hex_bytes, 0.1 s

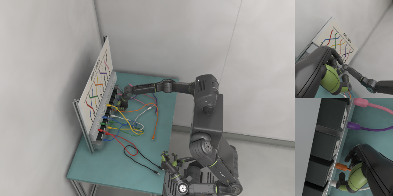R -271 1704 1286, -58 57 -59, 14 78 62, 19, tips 17 24 106, 17 70 107, 7 45 71, -10 40 63, -22 40 57. L 110 1497 826, 10 -9 99, 87 49 -4, 17, tips 17 -25 106, 17 -69 108, 6 -44 75, -10 -40 66, -21 -39 59. Base. Camera 1746, -1 77 64, 100 2 0

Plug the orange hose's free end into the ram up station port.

800800800800800800D398008008008008008008008008008007FF80F800800800800800800800800800D29800800800800800800800800800800800800800800800800800800
